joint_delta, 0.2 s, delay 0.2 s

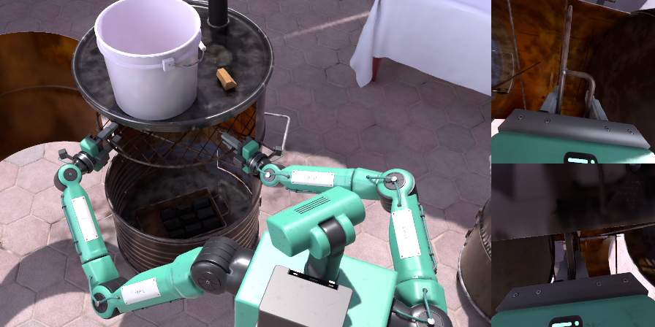R joints 94 -17 -110 73 -33 -30 -137, 563 429 733, 40 92 4, 6 1 -100, 9. L joints -14 46 63 91 115 -61 33, 436 747 758, 97 -22 7, -7 0 100, 51. Torso joints 269. Camera -634 -56 2065, 63 22 -75, 35 -94 2

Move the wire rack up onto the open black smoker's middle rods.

R476501503494464492510492 L496496497498490501492488
